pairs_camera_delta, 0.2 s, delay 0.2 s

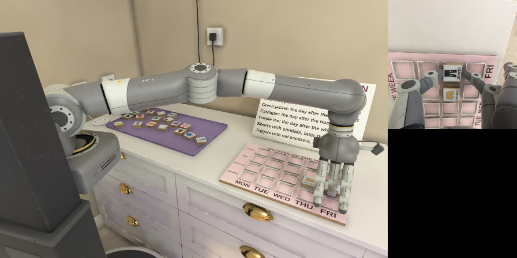R 434 173 716, 10 93 36, -54 36 -76, 43, tips 0 -34 176, 30 116 164, 0 32 179, -30 116 164. Base. Camera 533, -4 -89 -45

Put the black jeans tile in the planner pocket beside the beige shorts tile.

position x=-4 y=-13 z=-2 rotation rx=-0.1 ry=-0.7 rz=+0.3 grip=+10 thumb thumb_x=+0 thumb_y=-6 thumb_z=+0 index index_x=+0 index_y=+4 index_z=-3 middle middle_x=+0 middle_y=+5 middle_z=+0 ring ring_x=+0 ring_y=+4 ring_z=-3 | base forward=+0 left=+0 turn_left=+0.0
